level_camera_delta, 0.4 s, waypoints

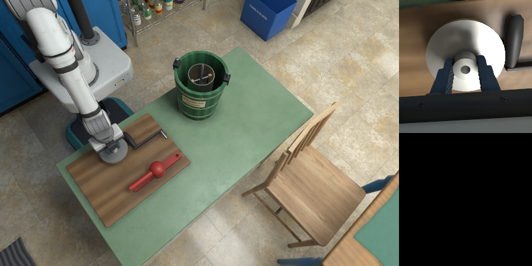R -266 986 378, 0 100 -1, 78 0 63, 31. Base. Camera 1054, 7 91 42, 100 -7 0

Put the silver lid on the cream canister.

R580395558500500500484 B500500500
